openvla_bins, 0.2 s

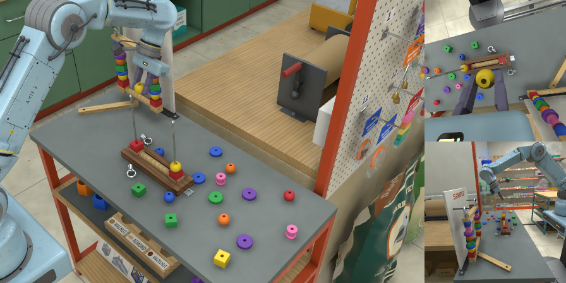R -206 -156 1255, -34 89 29, -74 -45 51, 30. Camera 963, 2 -76 -65

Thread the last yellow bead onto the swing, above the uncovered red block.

123 123 131 128 128 128 0
